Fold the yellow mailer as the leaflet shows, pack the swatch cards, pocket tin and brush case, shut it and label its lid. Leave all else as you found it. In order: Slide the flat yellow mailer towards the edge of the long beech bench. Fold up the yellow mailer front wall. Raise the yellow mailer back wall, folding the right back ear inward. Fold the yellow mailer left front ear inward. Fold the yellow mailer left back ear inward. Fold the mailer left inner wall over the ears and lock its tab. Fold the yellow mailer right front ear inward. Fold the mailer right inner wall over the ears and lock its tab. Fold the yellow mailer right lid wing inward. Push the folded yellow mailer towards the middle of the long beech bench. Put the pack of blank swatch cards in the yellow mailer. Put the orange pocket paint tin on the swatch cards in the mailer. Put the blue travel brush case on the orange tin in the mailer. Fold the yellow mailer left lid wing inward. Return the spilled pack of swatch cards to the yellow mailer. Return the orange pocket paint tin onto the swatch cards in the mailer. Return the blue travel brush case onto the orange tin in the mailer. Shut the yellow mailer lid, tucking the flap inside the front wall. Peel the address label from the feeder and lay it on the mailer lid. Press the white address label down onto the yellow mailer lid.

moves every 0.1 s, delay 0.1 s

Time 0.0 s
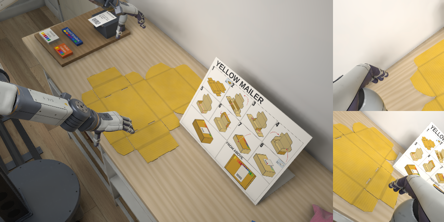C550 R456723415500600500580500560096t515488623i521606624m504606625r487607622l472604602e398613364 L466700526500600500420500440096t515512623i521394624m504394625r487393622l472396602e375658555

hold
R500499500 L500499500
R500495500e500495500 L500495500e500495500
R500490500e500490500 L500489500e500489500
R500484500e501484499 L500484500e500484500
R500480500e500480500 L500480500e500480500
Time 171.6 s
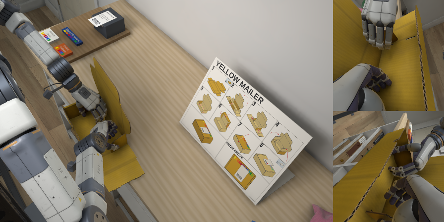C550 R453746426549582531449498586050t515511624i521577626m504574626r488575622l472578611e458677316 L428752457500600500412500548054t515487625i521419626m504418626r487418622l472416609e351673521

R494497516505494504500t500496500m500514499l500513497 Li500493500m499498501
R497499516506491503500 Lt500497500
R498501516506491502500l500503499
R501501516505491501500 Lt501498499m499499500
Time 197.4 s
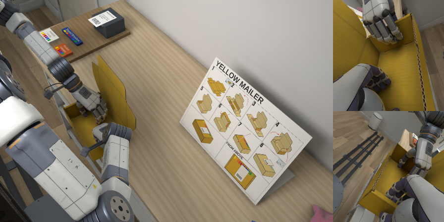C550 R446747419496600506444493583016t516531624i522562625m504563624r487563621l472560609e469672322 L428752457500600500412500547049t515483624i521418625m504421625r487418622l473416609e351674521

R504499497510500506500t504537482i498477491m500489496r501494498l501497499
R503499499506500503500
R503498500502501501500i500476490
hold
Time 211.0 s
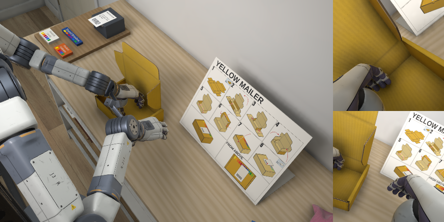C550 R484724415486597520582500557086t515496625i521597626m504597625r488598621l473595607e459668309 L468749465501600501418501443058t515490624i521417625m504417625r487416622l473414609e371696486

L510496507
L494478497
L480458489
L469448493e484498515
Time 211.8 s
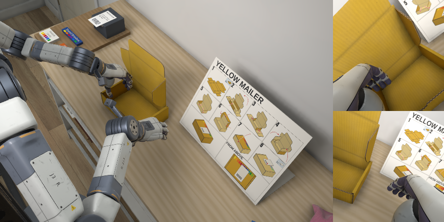C550 R484724415486597520582500557086t515496625i521597626m504597625r488598621l473595607e459668309 L454726471500600500418501443058t515490624i521417625m504417625r487416622l473414609e364694495

L485498510500500501500e487497508
hold
hold
hold
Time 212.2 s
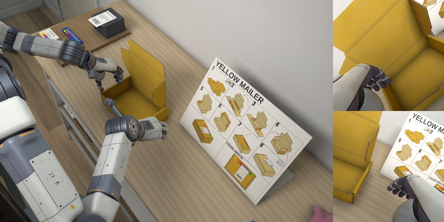C550 R484724415486597520582500557086t515496625i521597626m504597625r488598621l473595607e459668309 L448725475500600500418500443058t515490624i521417625m504417625r487416622l473414609e356692500

hold
hold
R498499500 L499500501
R498499500
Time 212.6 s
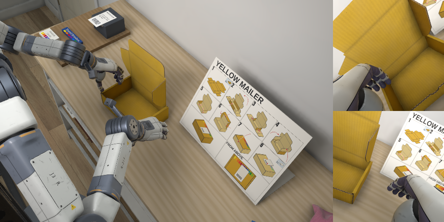C550 R484724415486597520582500557086t515496625i521597626m504597625r488598621l473595607e459668309 L448725475499600500418500443058t515490624i521417625m504417625r487416622l473414609e356692500

hold
L500500500
hold
hold
L483498518500497500500t500511500i500489500m500489500r500489500l500490498
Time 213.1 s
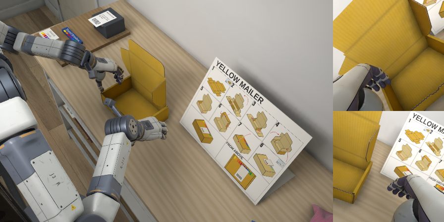C550 R484724415486597520582500557086t515496625i521597626m504597625r488598621l473595607e459669309 L448725475499600500418500443058t515490624i521417625m504417625r487416622l473414609e356692500

L465495536500494500500t500514500i500486500m500486500r500486500l500488496
L456494545500493500500e451480526
L455494545500493500500e451475526
L458495546500495500500
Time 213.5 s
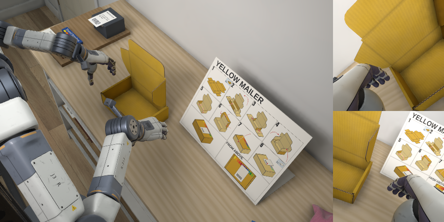C550 R484724415486597520582500557086t515496625i521597626m504597625r488598621l473595607e459668309 L437724486499600500422500438083t515502625i521404625m504404625r487404622l473403606e343688507

L459497547500497500500
L461498548
L461499548
L461500549
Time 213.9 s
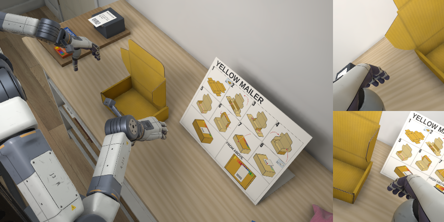C550 R484724415486597520582500557086t515496625i521597626m504597625r488598621l473595607e459669309 L420722505500600500425500434086t515504624i521403625m504403625r487403622l473402605e322674516

L461501550e463441516
L462500550
L462500550500501501500
L462500549
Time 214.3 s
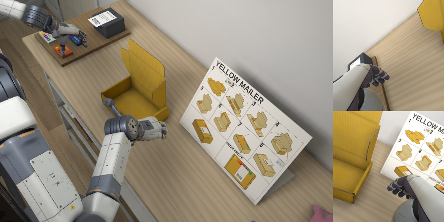C550 R484724415486597520582500557086t515496625i521597626m504597625r488598621l473595607e459668309 L404722525500600500425500434086t515504624i521403625m504403625r487403622l473402605e306651522

L462500548
L461500549
L462500550500501500500
L462501550
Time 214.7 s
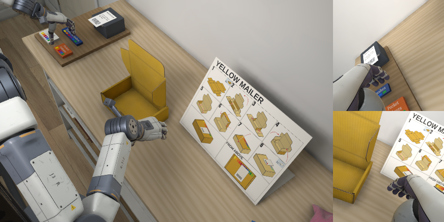C550 R484724415486597520582500557086t515496625i521597626m504597625r488598621l473595607e459668309 L388722545499600500424499435086t515504624i521403625m504403625r487403622l473402605e300629524

L463501548
L467501543
L472502536
L475506532500501500500
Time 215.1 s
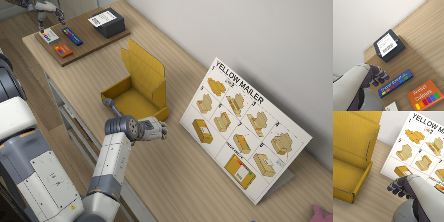C550 R484724415486597520582500557086t515496625i521597626m504597625r488598621l473595607e459668309 L372722565499600500423499436086t515504624i521403625m504403625r487403622l473402605e299618524

L480522527
L485536521
L491531511
L497513505
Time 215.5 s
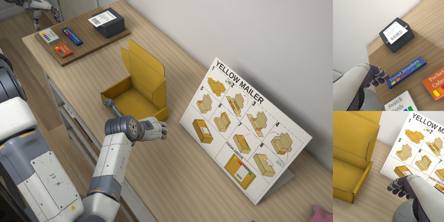C550 R484724415486597520582500557086t515496625i521597626m504597625r488598621l473595607e459669309 L364730576499600500423499436086t515504624i521403625m504403625r487403622l473402605e299626524

L500501501501500500500
hold
hold
hold
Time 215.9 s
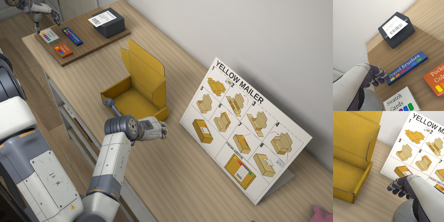C550 R484724415486597520582500557086t515496625i521597626m504597625r488598621l473595607e459669309 L363733577499600500423499436086t515504624i521403625m504403625r487403622l473402605e298630523

hold
L495509506t500495500i500505500m500505500r500505500l500514504
L491516511500500499500l500516504
L490522511i500505500m500505500r500505500
